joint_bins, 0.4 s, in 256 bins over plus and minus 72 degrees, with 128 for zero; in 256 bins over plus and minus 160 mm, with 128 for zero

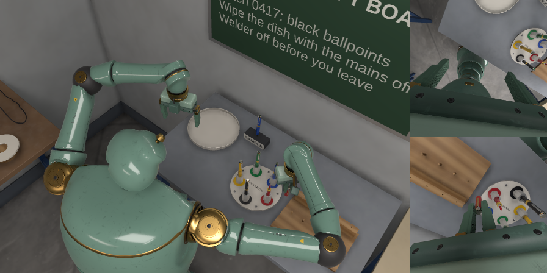R joints 114 86 -100 120 132 -116 -134, 374 -416 1029, 1 0 -100, -44 90 -1, 12. L joints 130 11 -91 89 -98 117 -141, 412 -1 1201, 0 0 -100, 0 -100 0, 110. Torso joints 323. Base. Camera -318 -401 2166, 56 24 -79, 36 -93 -3

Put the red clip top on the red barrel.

133 112 121 130 127 136 110 0 128 128 128 128 128 128 128 255 128 128 128 128
